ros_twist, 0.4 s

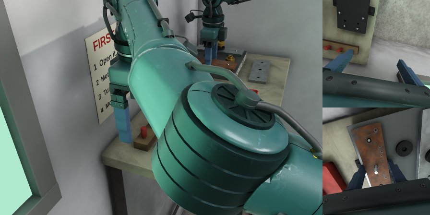R 542 -442 895, 0 -1 -100, 1 -100 1, 55. L 521 82 1000, 0 0 -100, 0 100 0, 110. Base. Camera 284 493 1317, 37 -76 -53, -91 -41 -3

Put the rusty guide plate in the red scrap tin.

right_twist: {linear: {x: -0.001, y: -0.001, z: 0.083}, angular: {x: 0.00, y: 0.00, z: 0.00}}
right_gripper: {position: 0.045}
left_twist: {linear: {x: 0.000, y: 0.000, z: 0.000}, angular: {x: 0.00, y: 0.00, z: 0.00}}
left_gripper: {position: 0.110}
cmd_vel: {linear: {x: 0.000, y: 0.000}, angular: {z: 0.000}}
